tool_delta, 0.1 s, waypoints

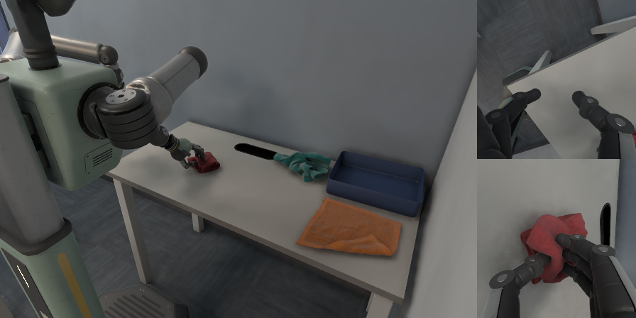R -180 684 1126, 51 73 47, 55 -69 48, 14, tips 0 -16 144, 23 8 146, 0 15 147, -23 11 146. L -503 592 1243, 0 100 0, 88 0 47, 42, tips 0 31 145, 23 -103 129, 0 -29 147, -23 -103 129. Base. Camera 726, -1 52 85, 100 1 0

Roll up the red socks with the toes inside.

R501498498509498502520t500488501i500518500m500510499r500515500 L500500500500500500501t500500500i500500500m500500500r500500500 B500500500
